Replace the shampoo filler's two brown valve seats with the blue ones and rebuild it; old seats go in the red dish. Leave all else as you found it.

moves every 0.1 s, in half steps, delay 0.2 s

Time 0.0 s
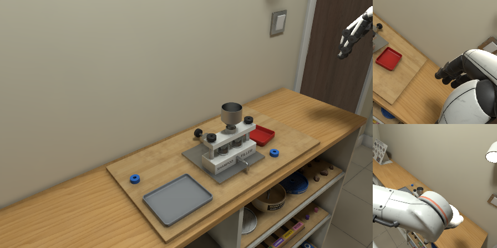C532 R628575435500600500432500574136t521485675i530648677m506649678r482650673l460647646e627509314

hold
B503504497
B511514488
B521527478
B527536472
B529538471
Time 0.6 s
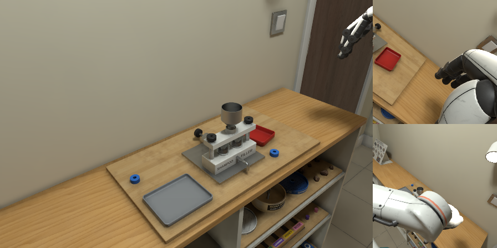C532 R625575434500600500436500577136t521484675i530648677m506649678r482650673l460647646e620509314

B525533474
R502500501 B517522482
B507509492
hold
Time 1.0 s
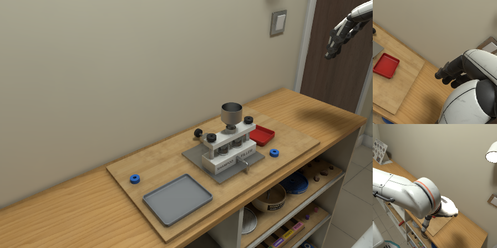C532 R616575433501600500441500581136t521484675i530648677m506649678r482650673l460647646e602509314

hold
hold
hold
hold
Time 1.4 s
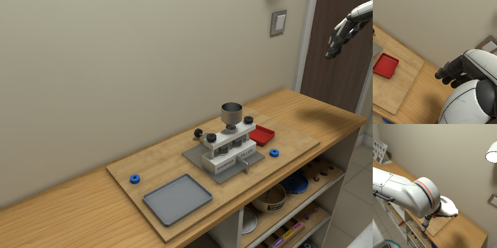C532 R618575434500600500441500581136t521484675i530648677m506649678r482650673l460647646e602509314

Rr500498500
Ri502500500m501500500r500472500l501489505
Ri503500500m502500500r501427480l505450508
Ri503500500m503500500r503413438l510415480
Rr503443427l509424439
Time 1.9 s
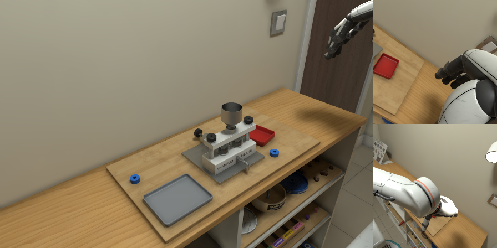C532 R617575434500600500441500581136t521485675i531648677m506649678r482631673l461639650e602509314

Rr503481451l507463438
Rr501499484l501496460
Rr500500497l500501491
R498500499t500502501i500494501m500497500r500501494l500501494
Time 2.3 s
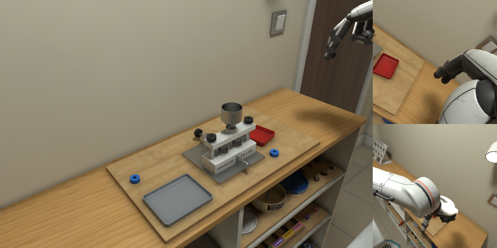C532 R617575434500600500441500581136t521484675i533648677m509649678r486556600l470554590e602509314

R486502497t500508501i500489501m500492500r500501494
R471502494t500513501i500486500m500488500l500501497
R454504490t500514501i501489500m500488500
R436508485i501489500m500488500
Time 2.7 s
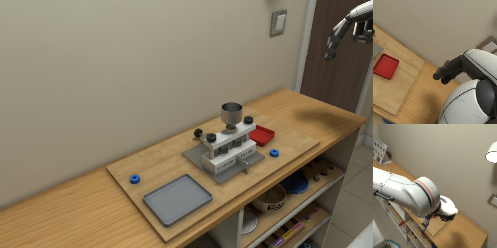C532 R614575433500600500441500581127t521491676i533637678m509641678r486557594l470555585e602509312

R417512482i500487500m500488500
R405514480t500500498i500488500m500488500
R400512480t500501498i500490500m500488500
R397512481t500507499i500495500m500489500
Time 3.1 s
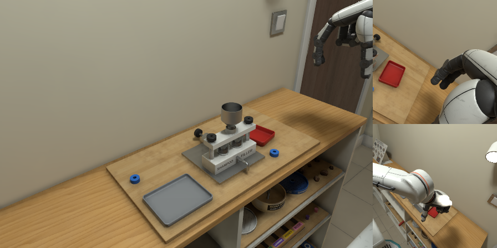C532 R600577430501600500441501581102t522502678i534623678m509628678r486557594l470556584e601509305

R398514479t500511500i500497500m500495500
R398516479t500512500m500497500
R398514479t500503500i500497500m500498500
R397514481t500515499i499491499m500491498r500500497l500500498
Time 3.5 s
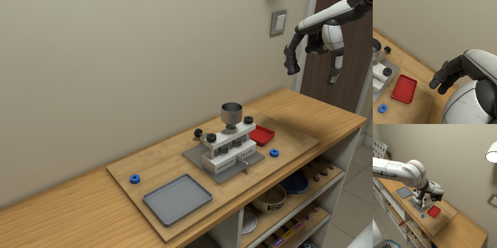C532 R577581426501600500441501581085t522509677i534616678m509616678r486557594l470556584e605510299

R400516480t500503500i500499500m500499500r500500499l501500500
R397518481503498504500t500503500i500501500m500501500r500500501l500500501
R397516481i500505500m500505501
R402516481501500503500r500500501
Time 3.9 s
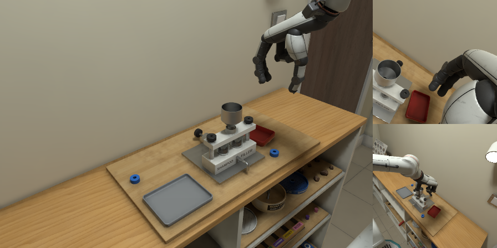C532 R552585422501600501441500581073t522518677i533612678m509613678r486557593l470556584e610510301

R414516483
R435514487
R457512491
R473510495
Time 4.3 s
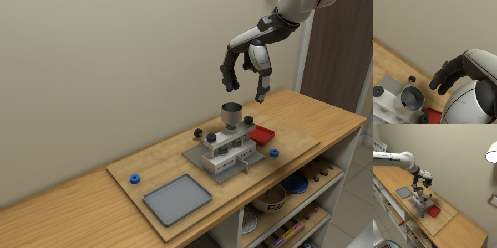C532 R533588418501600501441500581076t522518677i533615678m509615678r486557594l469556585e610509307

R489506499
R498502499
hold
hold
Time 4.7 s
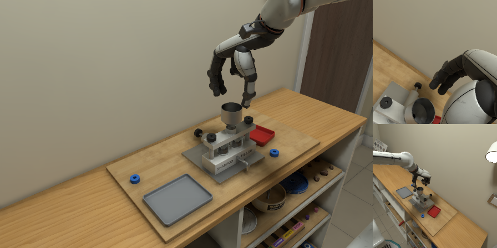C532 R529590418501600501441500581076t522518677i533615678m509615678r486557594l469556585e610509309

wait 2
R502498501
R504498502
hold
R503498499
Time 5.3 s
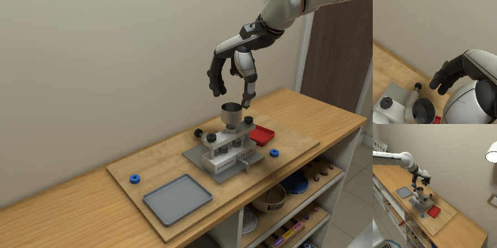C532 R529590418500600501441499581076t522518677i533615678m509615678r486557594l469556585e610509309

hold
hold
R499524497t500506500i500495500m500495500
R497546496502498501500
R496550498m500495500
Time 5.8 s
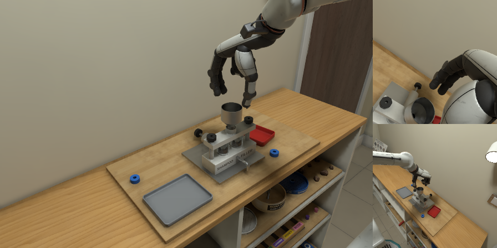C532 R530590418500600501441499581076t522518677i533615678m509615678r486557594l469556585e610509309

R500538500t500504500i500496500m500495500
R503522499t500504500i500496500m500495500
R503510499i500496500m500495500
R501504498t499504500i500496500m500495500
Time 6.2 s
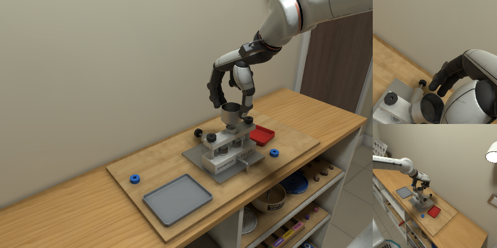C532 R529600418500600502440499580061t522525677i533608678m508607678r486557594l469556585e609509310

Rt499504500i500496500m500495500
Rt500504500i500496500m500495500
Rt500499500i500496501m501500500
hold
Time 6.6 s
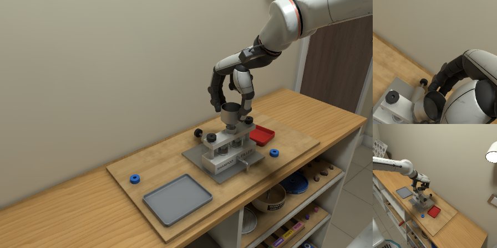C532 R529601417500600502440498580053t521528677i533603678m508602678r486557594l469556585e609509310

R502500501i500496500
Rt500505499i500499499m500498499r500500499
Rt501511499i500497499m499495499r500501497l501500497
Rt501517497i500495498m499493498r500500496l501501496
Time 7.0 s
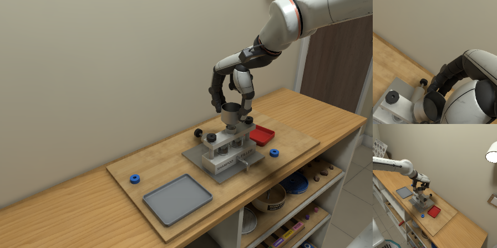C532 R529601418500600502440498580053t521527677i533600678m509602678r486557594l469556585e609509310

Ri499493498m500492498r500500496
Rt501515497i499492498m500492498r500500496l501501496
R501496498i499492499r500500496
R501492498r500500496l501501497
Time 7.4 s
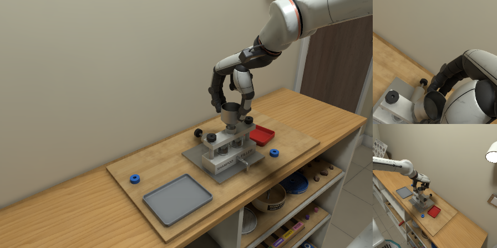C532 R529601418500600502440498580050t521530676i533600677m509602678r486557590l470557581e609509310

R502484501r500501496l500501497
R502478501
R503470499r499501496l500501497
R498464499498502499500
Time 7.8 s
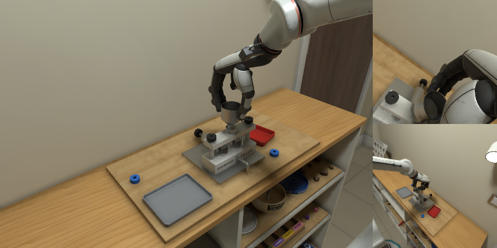C532 R529599418500600502440498580050t521530676i534600678m509601678r486558585l470558577e609509310

R479472501498514499500r499501497l500501497
R460492500500526500500
R448510500500532500500r500502498
R444522500500534500500
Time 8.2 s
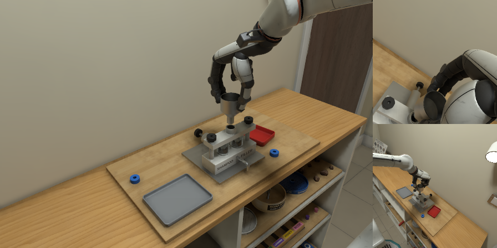C532 R526593417500600501446499584050t521530676i534600678m509601678r486558581l469559574e609509311

R442532499502538501500
R439536500503540499500r500502499
R439540500503540499500
R441544501502540501500
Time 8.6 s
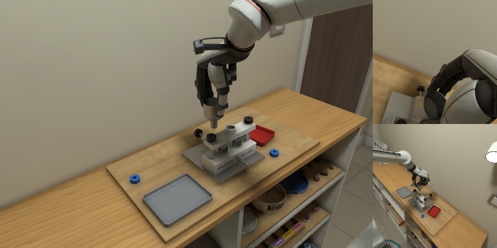C532 R513598418500600501472499596050t521530676i534600678m509601678r486560580l469559573e600509321

R445546498500540500500
R446548499500540500500
R451552499502540501500
R455554499502540501500
